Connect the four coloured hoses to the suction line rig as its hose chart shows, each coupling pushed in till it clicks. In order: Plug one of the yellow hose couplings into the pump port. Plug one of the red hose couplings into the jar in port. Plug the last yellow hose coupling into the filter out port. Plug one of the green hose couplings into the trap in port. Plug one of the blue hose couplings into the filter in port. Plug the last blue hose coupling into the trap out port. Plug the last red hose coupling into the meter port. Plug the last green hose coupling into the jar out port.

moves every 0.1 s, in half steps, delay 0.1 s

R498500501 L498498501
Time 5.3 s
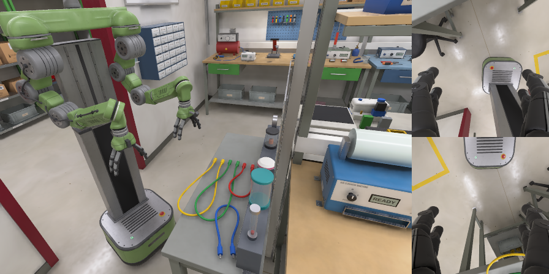C531 R412640440500600500568500573126t518426647i518574647m482574647r482426647e342593470 L472641505500600500432500427126t518574647i518426647m482426647r482574647e408600542

hold
Re500498500 Le503514497
hold
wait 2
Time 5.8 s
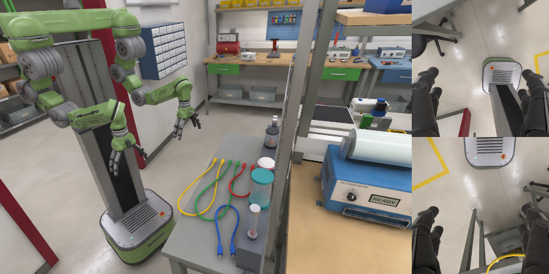C531 R412641440500600500568500573126t518426647i518574647m482574647r482426647e342593470 L472641505500600500432500427126t518574647i518426647m482426647r482574647e408602542

hold
hold
B504500503
B511499508
B521498515
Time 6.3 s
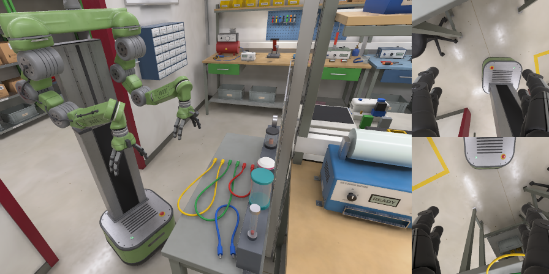C531 R412641440500600500568500573126t518426647i518574647m482574647r482426647e343593469 L472640505500600500432500427126t518574647i518426647m482426647r482574647e409601542

B530497522
R505502493 B540497528
B547497533
B553497537
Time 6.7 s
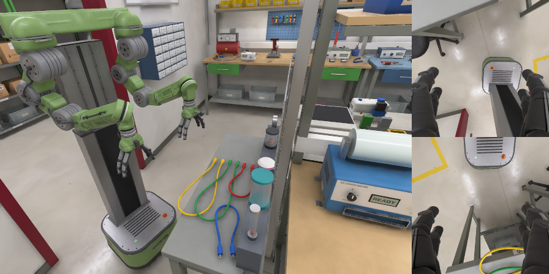C531 R423640435500600500564500577126t518426647i518574647m482574647r482426647e353593460 L480640504500600500436500423126t518574647i518426647m482426647r482574647e415601537

B557497541
B560497543
B561497544
B561496544
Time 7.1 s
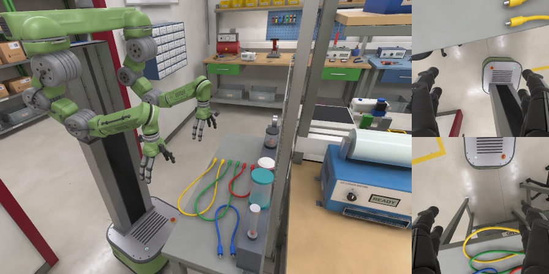C531 R450640426500600500555500584126t518426647i518574647m482574647r482426647e376593444 L498640501500600500445500416126t518574647i518426647m482426647r482574647e429601527

B559496542
L498500501 B555496540
B550497536
B543497531
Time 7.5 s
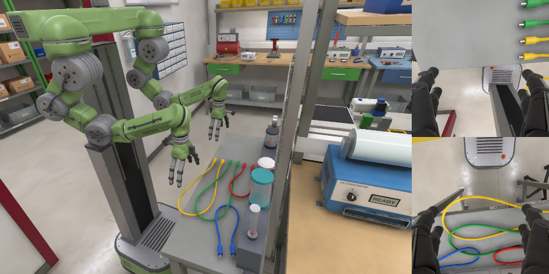C531 R481641420500600500543500590126t518426647i518574647m482574647r482426647e408593427 L519641501500600500457500410126t518574647i518426647m482426647r482574647e448601517

B535498525
B526498519
B517499512
hold
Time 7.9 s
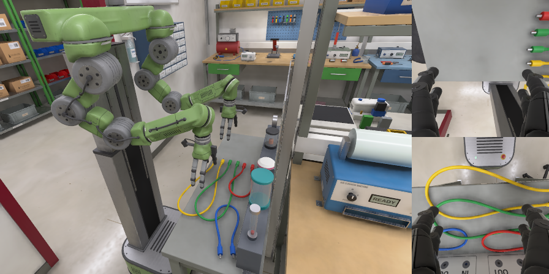C531 R496641419500600500537500593126t518426647i518574647m482574647r482426647e419593422 L528641502500600500463500407126t518574647i518426647m482426647r482574647e455601514

hold
hold
hold
hold
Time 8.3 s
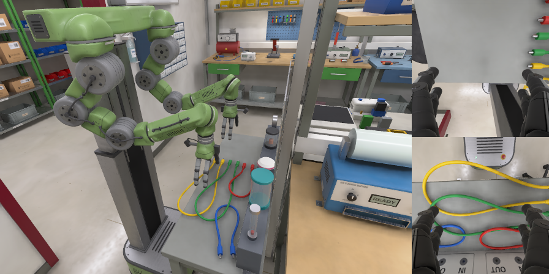C531 R497640420500600500536500593126t518426647i518574647m482574647r482426647e422593422 L529640502500600500464500407126t518574647i518426647m482426647r482574647e456601513

hold
R499500490500506500500t500503500i500498500m500498500r500502500 L501502496500494500500t500497500i500503500m500503500r500497500
R493500479500514500500t500508500i500492500m500492500r500508500 L495500493500484500500t500492500i500509500m500509500r500491500
R487500462500530500500t500512500i500488500m500488500r500512500 L492500488500470500500t500488500i500512500m500512500r500488500e496496499
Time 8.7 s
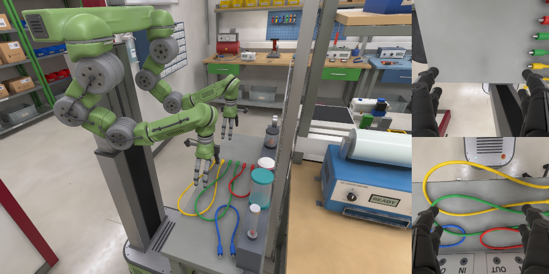C531 R497640418500600500539500592126t518428647i518572647m482572647r482428647e421593422 L529641502500600500466500406126t518572647i518428647m482428647r482572647e457602513

R482500449500544500500t500510500i500489500m500489500r500511500 L492500484500456500500t500490500i500511500m500511500r500489500e496496499
R480500437500556500500t500507500i500489500m500489500r500510500 L497502478500444500500t500492500i500511500m500511500r500489500e502496499
R483502428500562500500t500505500i500489500m500489500r500511500 L506502475500438500500t500494500i500511500m500511500r500489500e509498497
R495504419498566501500t500505500i500489500m500489500r500511500 L517502471500434500500t500495500i500511500m500511500r500489500e520494495
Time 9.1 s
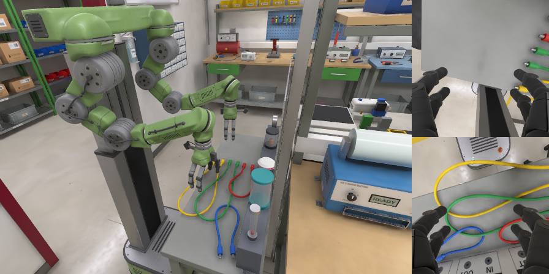C531 R495641409500600501562500579103t518440647i518559647m482559647r482441647e420594421 L528641499500600500493500400102t518560647i518441647m482441647r482559647e457601513

R506506415498566501500t500506500i500489500m500489500r500511500e513504495 L524504466500432500500t500494500i500511500m500511500r500489500e527502493
R515504414498566501500t500507500i500489500m500489500r500511500 L530502464499432498500t500493500i500511500m500511500r500489500e534504488
R513504415500566500500t500508500i500489500m500489500r500511500e525500487 L530504464499434498500t500492500i500511500m500511500r500489500e534504488
R498502420498566501500t500509500i500489500m500489500r500511500 L523504469500434500500t500491500i500512500m500512500r500488500
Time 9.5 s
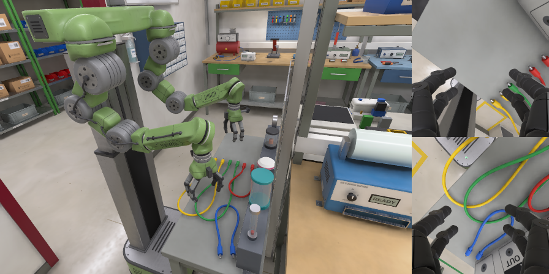C531 R496642390500600501593500536078t518449647i518543647m482543647r482456647e427594418 L534642491500600500545500411077t518550647i518457647m482457647r482543647e464601511

R475502428498566501500t500509500i500488500m500488500r500512500 L512502473500432500500t500491500i500512500m500512500r500488500
R457502437498564501500t500509500i500488500m500488500r500512500 L497502478499432498500t500491500i500512500m500512500r500488500e507508495
R450502441497562499500t500509500i500488500m500488500r500512500e493506498 L485504482499434498500t500490500i500511500m500511500r500489500e493506498
R453502451499554498500t500512499i500494499m500494499r500506499 L472504487500434500500t500488500i500506500m500506500r500494500e482504504
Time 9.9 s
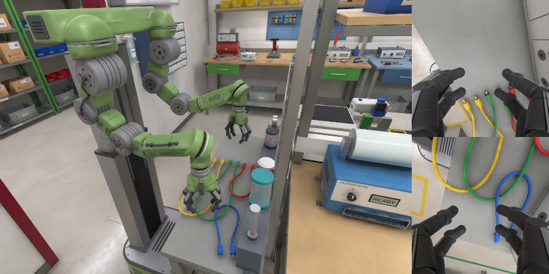C531 R491643375500600501600500491053t518461647i518530647m482530647r482470647e427596416 L536643485500600500581500441052t518539647i518471647m482471647r482529647e466602510

R463500460500544500500t500512499i500495499m500495499r500505499 L465504491500432500500t500488500i500504500m500504500r500496500
R477500470498528501500t500505500 L458506494500432500500t500496499i500508498m500508498r500492498e467508509
R488500479498518501500t500509498i500483495m500483495r500517495e501500497 L454506495500432500500t500484495i500525491m500525491r500475491e462506513
R496500489t500501500i500499500m500499500r500501500e501496497 L450506496500434500500t500496500i500499500m500499500r500501500e461506516
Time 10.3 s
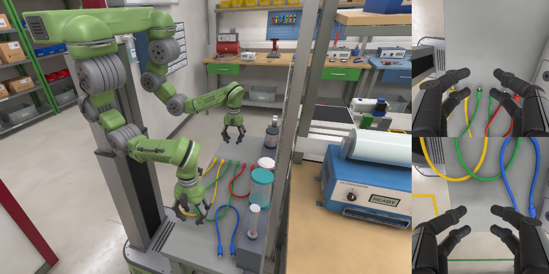C531 R484643367500600500593500464035t518472646i518523646m482523646r482477646e426596415 L529644483500600500599500485031t518527646i518480646m482480646r482520646e459604512

Rt500504500i500497500m500497500r500503500 L448506497498434501500t500489498i500509497m500509497r500491497e459504516
Rt500501501i500508502m500508502r500493502 L454506495498432501500t500504502i500487504m500487504r500513504
L461506492500432500500e475504513
Rr500496501e506524494 L471506489500432500500e484502510
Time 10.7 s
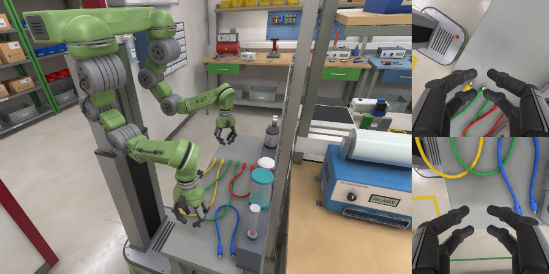C531 R484643366500600500592500461028t518476646i518520646m482520646r482480646e426596415 L519645482501600500595500532020t518520646i518484645m482484645r482516645e452605515

R498498501 L478508485501434502500
L483506483499432503500
L485506482500432500500e501508502
Re500498500 L486508484500434500500e499508503
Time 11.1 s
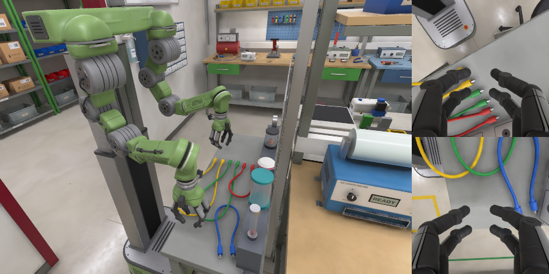C531 R484643366500600500592500461030t518477646i518523646m482523646r482477646e426596415 L515647479500600500574500568030t518523646i518477647m482477647r482523647e451607515

L488508483500434500500
L488506483498432501500e502508499
Re507518495 L488506483498432501500e499504503
Re506520494 L488508483500432500500
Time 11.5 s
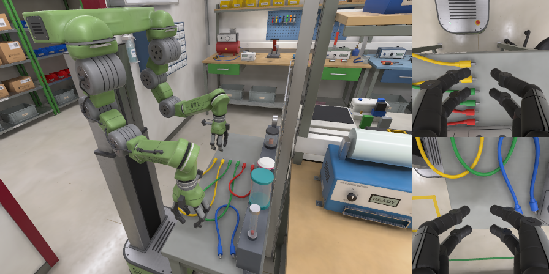C531 R484643366500600500592500461031t518477646i518523646m482523646r482477647e426596415 L513648476500600500534500594030t518523646i518477647m482477647r482523647e451608516

L488510483500434500500
L488508483500434500500
L488508483500432500500e500506500
L486508484500432500500
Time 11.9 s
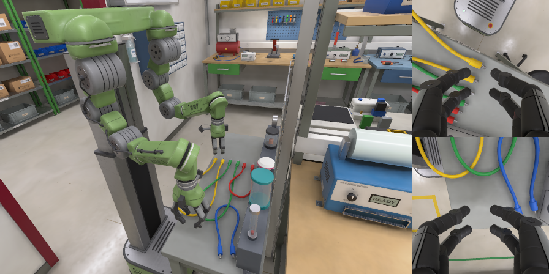C531 R484643366500600500592500461031t518477646i518523646m482523646r482477647e427598415 L511650472500600501482499598030t518523647i518477647m482477647r482523647e452611516

L486510484500434500500
L488510485499434498500
L490510484499432498500
L488510485498434501500
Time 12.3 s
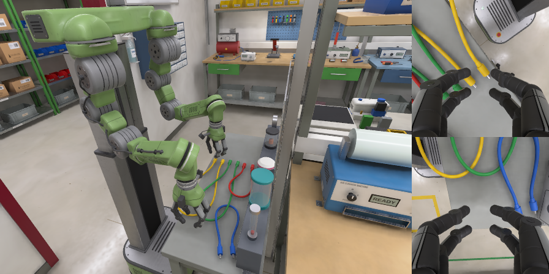C531 R484643366500600500592500462031t518477646i518523646m482523646r482477647e427598415 L509652468500600501443499582030t518523646i518477647m482477647r482523647e452613515

L488510485498436501500
L489510487500446500500
L490508489500456500500
L493506492500470500500
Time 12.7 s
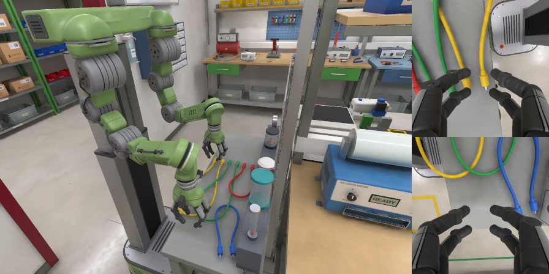C531 R484643366500600500592500461031t518477646i518523646m482523646r482477647e427598415 L507655465500600500414500550030t518523646i518477647m482477647r482523647e453616515

L494504496500482500500
L496500499500492500500
L498498501
hold
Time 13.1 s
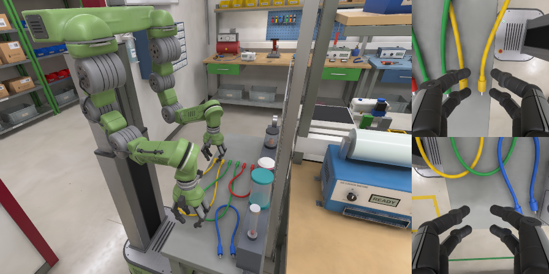C531 R484643366500600500592500461031t518477646i518523646m482523646r482477647e427598415 L506656464500600501407499536030t518523647i518477647m482477647r482523647e453617515

L498500501
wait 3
R497498503 L497498503
hold
hold
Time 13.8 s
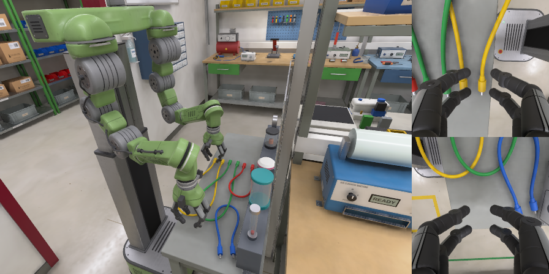C531 R484643366500600500592500461031t518477646i518523646m482523646r482477647e426598415 L506656464500600501407499536030t518523647i518477647m482477647r482523647e453617515

hold
L494510502497498499500t500498499i500504499m500504499r500496499
L492520501t500489497i500516495m500516495r500483495
L492532501t500497500i500504499m500504499r500496499
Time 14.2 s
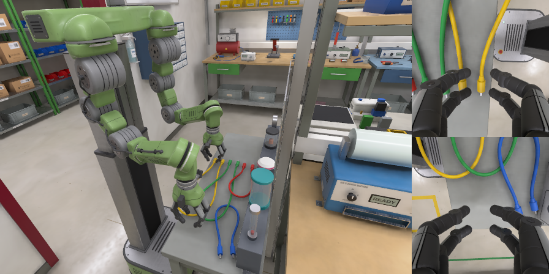C531 R484643367500600500592500461031t518477646i518523646m482523646r482477647e426598415 L505657464500600500407500536027t518522646i518479646m482479646r482521646e453617515

L494536500500498500500t500489497i500515495m500515495r500485495
L496528501t500504502i500493503m500493503r500507503
L498518501
Lm500489504r500511504
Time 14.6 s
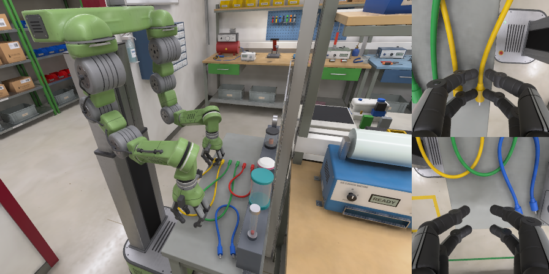C531 R484643367500600500592500461031t518477646i518523646m482523646r482477647e426598415 L504663464500600500406500535018t518518646i518483646m482483646r482517646e451619517

Lr500505501
L499502503
Lt500501500i500498500r500503500
Lt500497500i500502500m500502500r500498500
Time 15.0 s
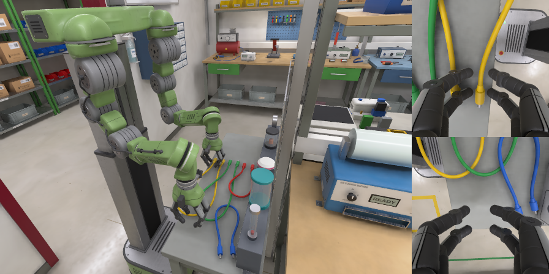C531 R484643367500600500592500461031t518477646i518523646m482523646r482477647e426598415 L504664463500600500406500535023t518520647i518481647m482480647r482520646e451619517

Lt500495500i500505500m500505500r500496500
R499498503
Lt500495500i500505500m500505500r500496500
Lt500495500i500505500m500505500r500496500
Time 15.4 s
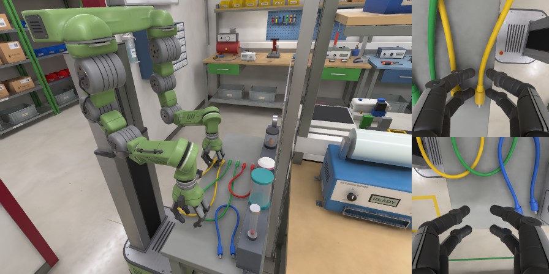C531 R484643367500600500592500461031t518477646i518523646m482523646r482477647e426598415 L504664463500600500406500535015t518515647i518485646m482484646r482517646e451619517

Lt500495500i500505500m500505500r500496500
Lt500495500i500505500m500499500r500501500
Lt500495500i500505500r500501500
Lt500494500i500506500
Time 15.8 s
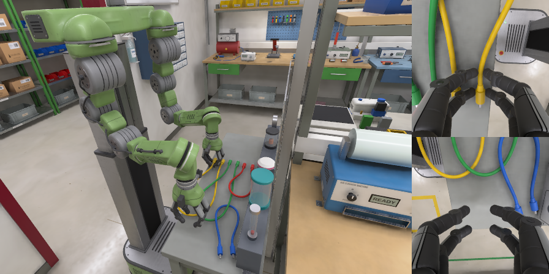C531 R484643367500600500592500461031t518477646i518523646m482523646r482477647e426598415 L504664463500600500406500535006t518511647i518489647m482485647r482516647e451619517

Lt500494500
Li500503499m500501500
Lt500481490i500525487m500523490r500477490
Lt500468479i500544469m500542474r500458474
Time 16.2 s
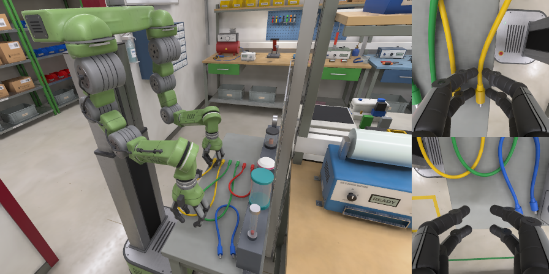C531 R484643367500600500592500461031t518477646i518523646m482523646r482477647e426598415 L504663464500600499406500535004t519509648i518489648m482486646r482515646e451619517

Lt500459467i500554450m500550457r500449458
L501502502t500459468i500554451m500549458
L501492504r500451459
L508480506m500549459
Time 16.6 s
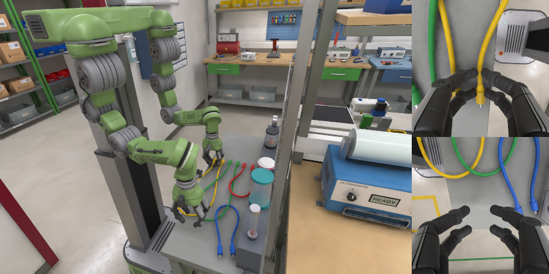C531 R484643367500600500592500461031t518477646i518523646m482523646r482477647e426598415 L504663464500600500406500535003t519508647i518489647m482488645r482513645e451619517

L531464515
L555454523
L579458532
L595468536500504500500
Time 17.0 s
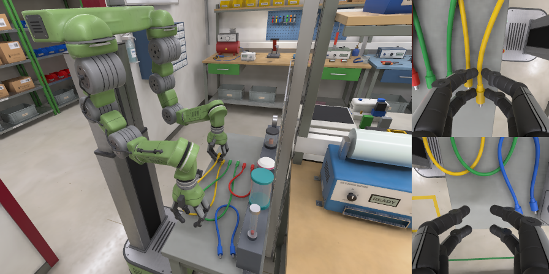C531 R484643367500600500592500461031t518477646i518523646m482523646r482477647e426598415 L515655468500600499406500535003t519508647i518489648m482488645r482513645e456617512

L599476540500518500500
L592478538501532497500
L578482534501548497500
L562486533499558498500
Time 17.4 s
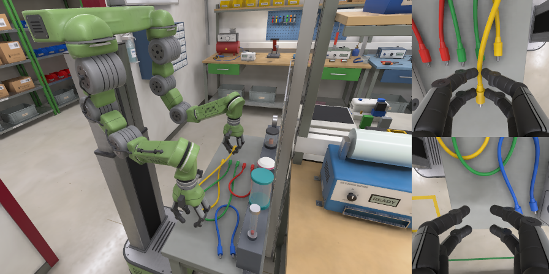C531 R484643367500600500592500461031t518477646i518523646m482523646r482477647e426598415 L532651474500600499413500549003t519508647i518489648m482488645r482513645e465614508

L554490538499562498500
L549490542499562498500
L544492548501562497500
L539494552501562497500
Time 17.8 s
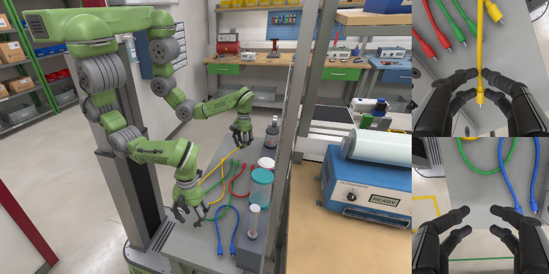C531 R484643367500600500592500461031t518477646i518523646m482523646r482477647e426598415 L543650482499600499441501581003t519508647i518489648m482488645r482513645e473611507

L534498556502562499500
L531502557500562500500
L529506558500564500500
L527510560499562498500
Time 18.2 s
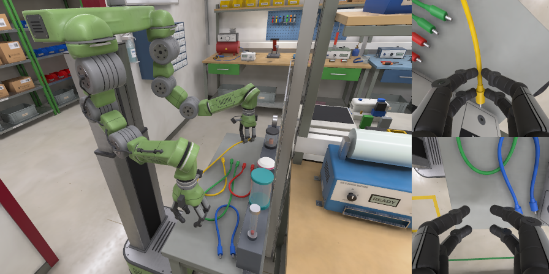C531 R484643367500600500592500461031t518477646i518523646m482523646r482477647e426598415 L551650495499600499487501599003t519508647i518489648m482488645r482513645e479607509

L524514555501558497500
L519520548502554499500
L520522538502544499500
L524520526500534500500
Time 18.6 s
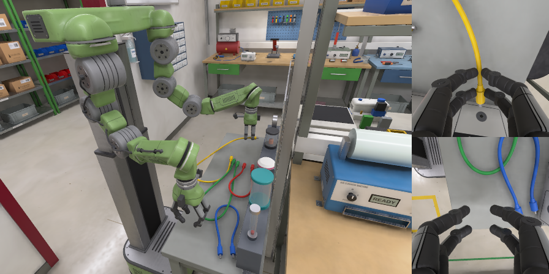C531 R484643367500600500592500461031t518477646i518523646m482523646r482477647e426598415 L556653504499600500522501598003t519508647i518489648m482488645r482513645e481606511

L525510510499522498500
L518504502
L508500499502504499500
L502498499
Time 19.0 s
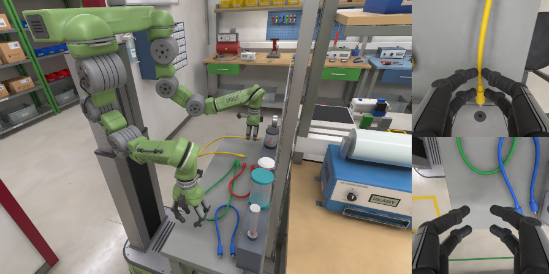C531 R484643367500600500592500461031t518477646i518523646m482523646r482477647e426598415 L561656506499600500535501594003t519508647i518489648m482488645r482513645e485606512

hold
hold
hold
L504498501499506496500
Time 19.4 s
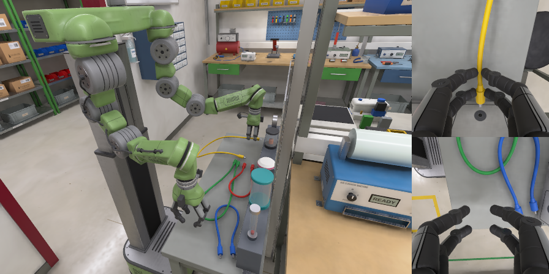C531 R484643367500600500592500461031t518477646i518523646m482523646r482477647e426598415 L561656506499600500535500594003t519508647i518489648m482488645r482513645e485606512

L511498500498510494500
L515498499498508494500
L514498497499504498500
L515500495
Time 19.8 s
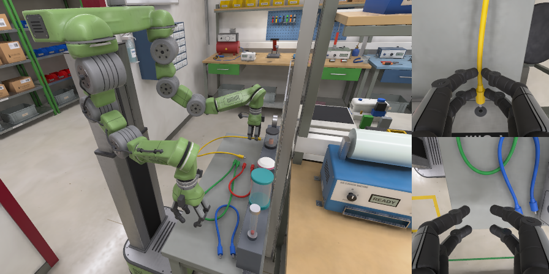C531 R484643367500600500592500461031t518477646i518523646m482523646r482477647e426598415 L563656506502600499540500592003t519508647i518489648m482488645r482513645e486606512

L516498492
L514498493
L513498493
hold
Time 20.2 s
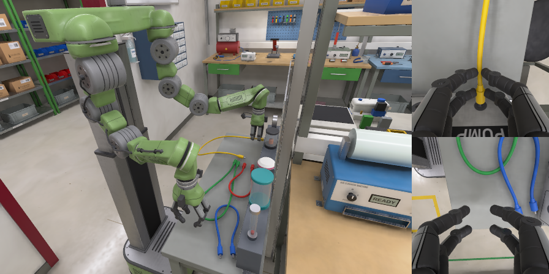C531 R484643367500600500592500462031t518477646i518523646m482523646r482477647e426598415 L567656505501600499540500592003t519508647i518489648m482488645r482513645e490605511

L504498499r500451460
L504498499
hold
hold
L509496497
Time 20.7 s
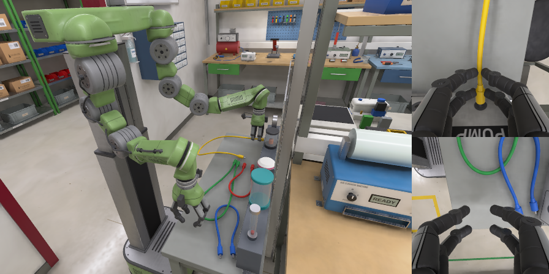C531 R484643367500600500592500462031t518477646i518523646m482523646r482477647e426598415 L567656505501600499540500592003t519508647i518489648m482488645r482513645e490605511

L513496495
L517496494
L519494493
L523494492
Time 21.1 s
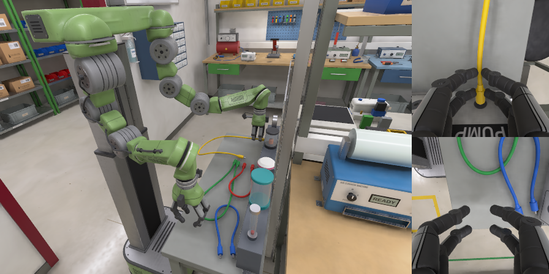C531 R483643367500600500592500462031t518477646i518523646m482523646r482477647e426598415 L568656504501600499540500592003t519508647i518489648m482488645r482513645e492604511

L524496490
hold
L519494493
hold
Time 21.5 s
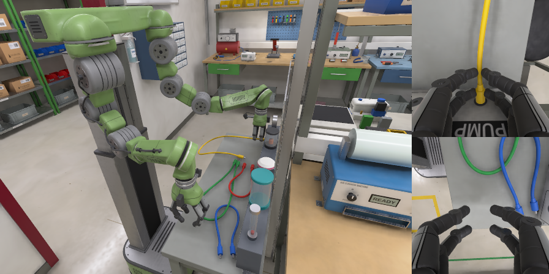C531 R483642367501600500592499462031t518477646i518523646m482523646r482477647e426598415 L569656504501600499540500592003t519508647i518489648m482488645r482513645e493603510

hold
L509496497
L502496499
L498498501
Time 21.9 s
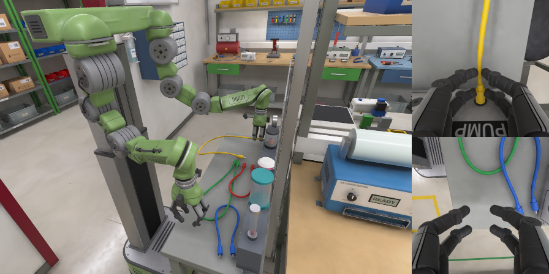C531 R483643367501600500592499461031t518477646i518523646m482523646r482477647e426598415 L569656504501600499540500592003t519508647i518489648m482488645r482513645e493604510

L494498502
hold
L496498499
hold
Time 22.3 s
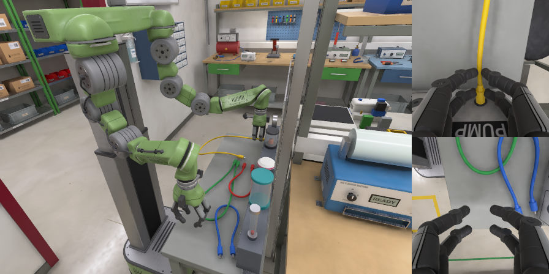C531 R484643367500600500592500461031t518477646i518523646m482523646r482477647e426598415 L569656504502600499540500592003t519508647i518489648m482488645r482513645e491604511

hold
R496498495500494500500 Lt500461469i500553453m500548460
R495498487500486500500 L497498499t500471479i500543468m500539473r500461474
R496498478500472500500 Lt500495493i500515490m500513493r500486493
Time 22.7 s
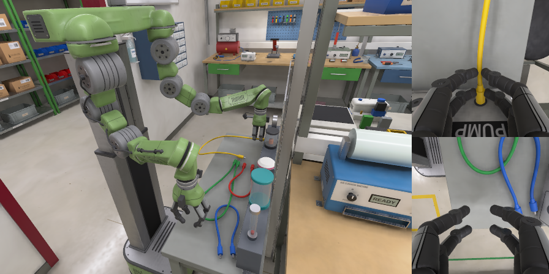C531 R484643366500600500593500464031t518477646i518523646m482523646r482477647e426598415 L569656504502600499540500592003t519508647i518489647m482488646r482513645e491604511

R496498472500460500500 Lt500513499i500491499m500492501r500507501
R494498464500448500500 L494488500t500514500i500486500m500488501r500510501
R494498458500440500500 L489478500500498500500t500515501i500484501m500488501r500511501
R495496455500436500500 L480466484500490500500t500506501i500491501m500493501r500507501
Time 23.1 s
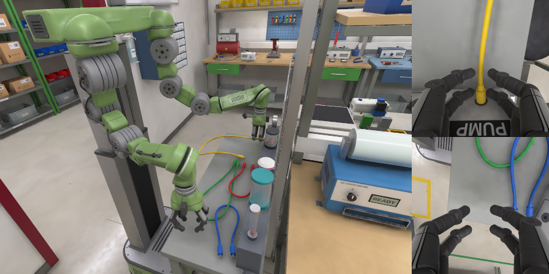C531 R483642359500600501600500499031t518477646i518523646m482523646r482477647e429595411 L568654504502600499540500592028t519523646i518479646m482478646r482522646e490604511

R493498456498434501500 L468464464500478500500t500500501i500498500m500498500r500502500
R493498456499434498500 L462474446500460500500t500498500m500501500r500499500
R495498455499436498500 L459488436501446502500
R494498458500438500500 L455498433499438503500
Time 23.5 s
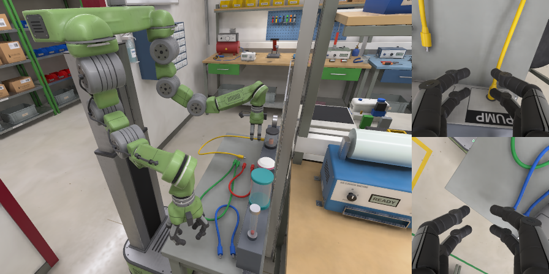C531 R482642350500600501592500539031t518477646i518523646m482523646r482477647e431593408 L562649496502600500520500598031t519523647i518476646m482476647r482524647e487604509

R495498461498440501500 L453500432498436501500
R496498465498448501500 L453500434498434501500
R496498472497458499500 L455498433499436503500
R496498482500472500500 L457498432499436503500
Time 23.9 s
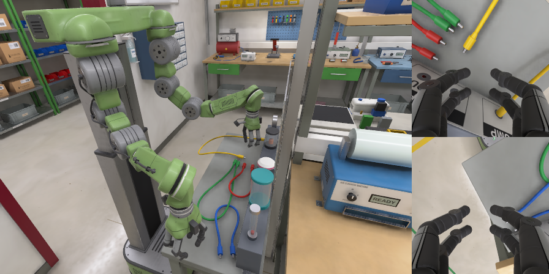C531 R482642342499600500570500572031t518477646i518523646m482523646r482477647e434590403 L553649482502600500475500597031t519523646i518476646m482477647r482523647e482607505

R496498489500484500500 L461500431498436501500e491504480
R498498494500492500500 L463504430498434501500e491502480
L465508432498436501500e497506478
L468512433498438501500
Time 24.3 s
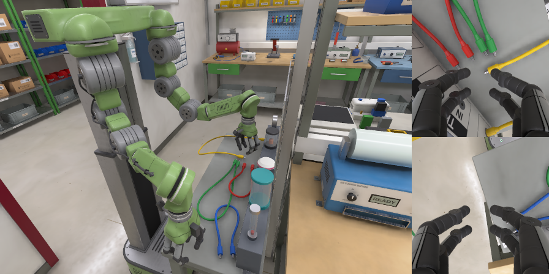C531 R481642340500600501561500579031t518477646i518523646m482523646r482477647e435589400 L545649467501600501435500576031t519523646i518476646m482477647r482523647e479608501

L474518437498440501500
L483518445498448501500
L489520455498460501500
L491514469498474501500
